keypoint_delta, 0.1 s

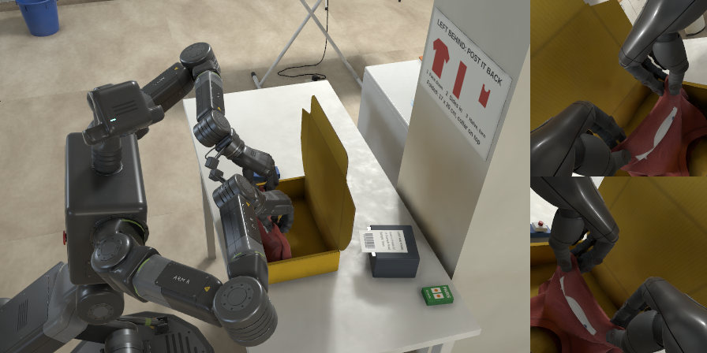R 24 1042 1013, 9 99 7, 77 -12 62, 3, tips 14 33 126, 18 50 125, 4 52 125, -13 48 122, -27 49 110. L -5 1041 1122, 12 99 -2, -98 13 16, 3, tips 16 -37 125, 22 -56 126, 3 -54 126, -13 -49 122, -28 -49 109. Base. Camera 1187, 0 66 75, 100 0 0

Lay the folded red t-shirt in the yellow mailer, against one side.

R510510501508500506501500500t504530489i502486494m501493496r500499499l500500500 L510510503508499500499499502t501476490i498514494m501508496r500501500l500500500 B500500500
